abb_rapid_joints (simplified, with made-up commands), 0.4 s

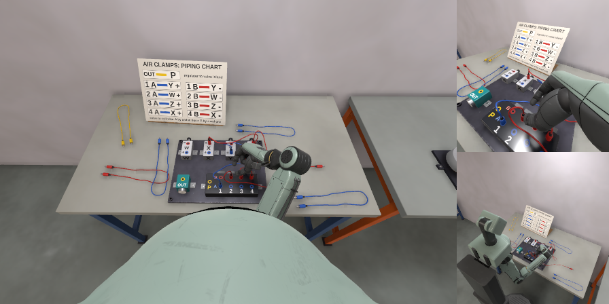R joints 30 5 118 47 -105 -14, 494 -33 119, -13 48 -87, 97 25 -1, 12, tips 20 35 149, 20 79 150, 8 53 92, -13 48 80. Torso joints 702. Base. Head 0 56. Camera 101 0 810, 56 0 -83, 0 -100 0
MoveAbsJ [30.1,5.1,118.0,46.6,-104.9,-14.1], v10, fine, tool0;
g_MoveTo 12.2;
Set_thumb [19.8,34.6,148.9];
Set_index [20.4,78.6,150.2];
Set_middle [7.5,53.0,92.4];
Set_ring [-13.4,48.3,80.0];
Set_torso [702.3];
Set_base [0.0,0.0,0.0];
Set_head [0.1,56.0];

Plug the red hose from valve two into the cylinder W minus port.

MoveAbsJ [31.5,9.4,120.3,48.8,-110.3,-9.8], v150, fine, tool0;
g_MoveTo 11.6;
Set_thumb [19.7,34.9,148.9];
Set_index [19.8,78.4,149.9];
Set_middle [7.5,51.9,89.7];
Set_ring [-13.4,48.8,79.4];
Set_base [-0.1,0.0,0.0];
